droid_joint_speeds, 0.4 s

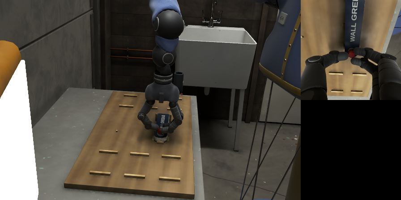R joints 102 5 -114 104 -66 6 23, 642 135 57, 0 -1 -100, -97 25 0, 8, tips 0 -18 159, 15 16 160, -15 11 160. Torso joints 663. Base. Camera 865 1174 606, -16 -91 -38, -99 16 4

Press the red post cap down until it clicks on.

[0.00, 0.00, 0.00, 0.00, 0.00, 0.00, 0.00, 1.00, 0.000, 0.027, -0.013, 0.000, -0.021, -0.010, 0.000, -0.009, -0.010, 0.000, 0.000, 0.000, 0.000]
